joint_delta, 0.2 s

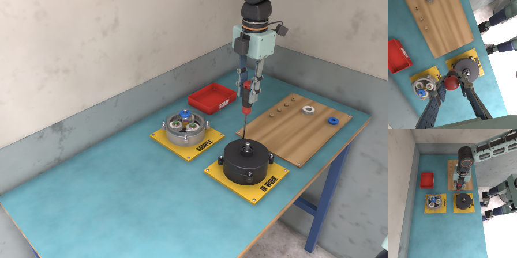R joints -6 26 -3 90 2 63 101, 549 32 1094, 0 0 -100, -99 16 0, 32. Torso joints 417. Base. Camera 83 720 1583, 56 -57 -60, -72 -70 -1

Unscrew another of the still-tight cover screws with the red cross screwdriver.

R554501577503460493248469
